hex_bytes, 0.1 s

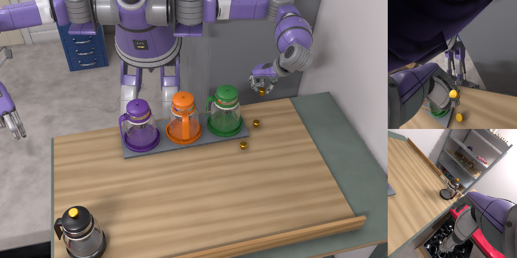R -523 872 814, -1 100 0, 55 0 -84, 87, tips 15 -4 125, 24 97 126, 6 98 125, -10 40 66. L 238 977 1077, 1 100 1, 83 0 -56, 19, tips 15 -28 124, 23 -62 126, 7 -63 126, -10 -41 57. Base. Camera 1125, 0 74 67, 100 0 0

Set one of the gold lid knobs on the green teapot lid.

80080080080080080018B80080080080080080080080080080080080078378C7498027FC694F4A8008008008008008008008008008007F47F8800800800
